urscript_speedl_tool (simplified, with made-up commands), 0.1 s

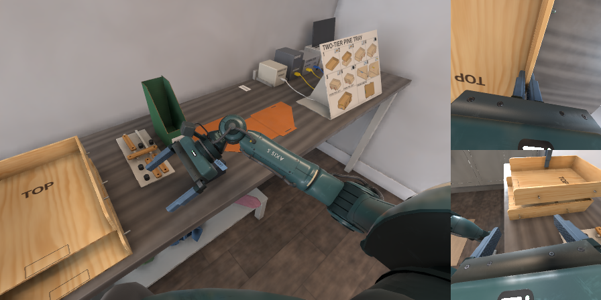R -146 383 305, -79 46 -42, -55 -21 81, 110. L -533 397 212, 0 100 -1, -79 -1 -61, 6. Base. Head -23 42. Camera 498, 0 67 74, 100 0 0

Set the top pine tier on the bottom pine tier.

right: speedl(in_tool([0.000, 0.000, 0.000, 0.00, 0.00, 0.00]), a=5)
right: rq_move(0)
left: speedl(in_tool([0.000, -0.002, 0.030, 0.00, 0.00, 0.00]), a=5)
left: rq_move(255)
set_base([0.000, 0.000, 0.00])
set_head([0.00, 0.00])
